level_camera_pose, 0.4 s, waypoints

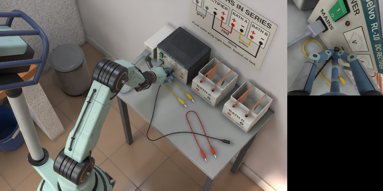R 65 1494 1012, 58 58 57, 82 -41 -41, 2, tips 0 -11 148, 0 0 142, -13 7 146. Base. Camera 2391, -4 86 51, 100 4 0
R516873503558558557582459459002t500500500i500500500m500500500 B500500500

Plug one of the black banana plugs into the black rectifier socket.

R515875501558558557582459459022t500526483i479488481m530483477 B501500500
